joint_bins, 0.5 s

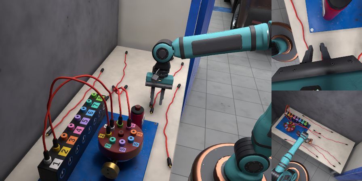R joints 6 -9 117 11 73 83, 548 -8 87, 1 18 -98, 100 -4 0, 27. Base. Camera 600 834 704, 4 -83 -56, -99 -10 7

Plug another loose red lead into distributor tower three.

166 138 134 172 132 90 62 128 128 128
